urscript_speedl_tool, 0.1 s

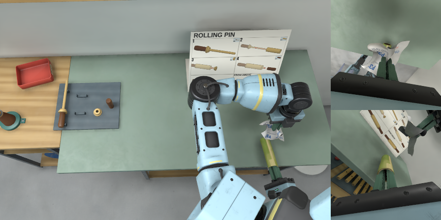R 449 1047 171, -8 19 98, 45 -87 20, 7. L 437 932 298, 2 98 -19, 100 -1 8, 3. Base. Camera 1097, 0 93 37, 100 0 0

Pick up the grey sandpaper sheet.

speedl(in_tool([0.039, 0.067, 0.113, -0.01, 0.02, -0.34]), a=5) # right
rq_move(204) # right
speedl(in_tool([0.000, 0.001, -0.009, 0.00, 0.00, 0.00]), a=5) # left
rq_move(241) # left
set_base([0.000, 0.000, 0.00])
